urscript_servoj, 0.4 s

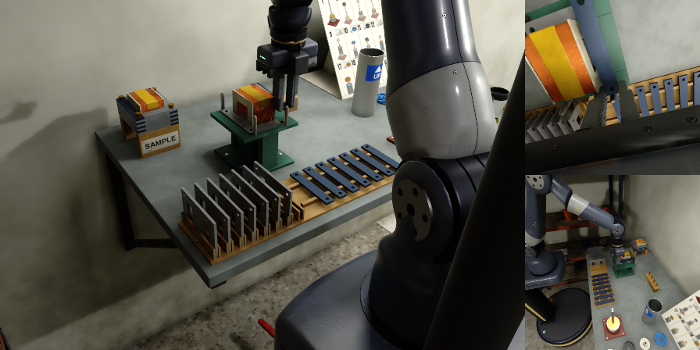R joints 15 39 81 1 59 -15, 531 -120 138, 2 0 -100, 1 -100 0, 18. Torso joints 525. Base. Camera -153 405 566, 67 -47 -58, -56 -83 1
servoj([0.2544, 0.6785, 1.4172, 0.0097, 1.0234, -0.2648])
rq_move(212)
set_torso([0.525])
set_base([0.000, 0.000, 0.0000])

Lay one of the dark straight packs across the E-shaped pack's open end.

servoj([0.2505, 0.7314, 1.4164, 0.0060, 0.9913, -0.2596])
rq_move(255)
set_base([0.000, 0.000, 0.0004])
